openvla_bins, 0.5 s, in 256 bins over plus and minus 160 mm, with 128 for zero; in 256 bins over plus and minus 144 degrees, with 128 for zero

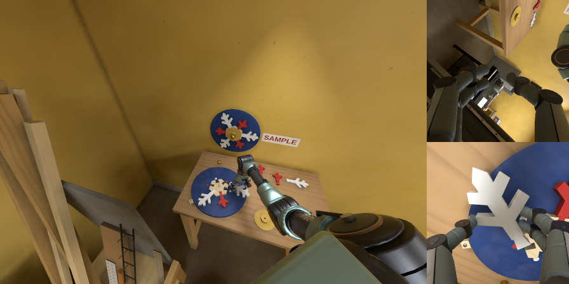R 169 285 897, 0 78 63, -92 25 -31, 58, tips 0 -38 145, 12 38 146, -12 38 146. L -78 472 372, 78 20 59, 31 -95 -9, 25, tips 0 21 145, 12 -20 147, -12 -20 147. Base. Head -26 39. Camera 1690, 0 -78 -63

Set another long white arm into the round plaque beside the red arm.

106 135 141 128 116 118 88 128 128 128 128 128 128 128 128 128 128 128 128 128 128 128 50 128 128 128 128 128 128 128 128 128 128 128 128 128 128
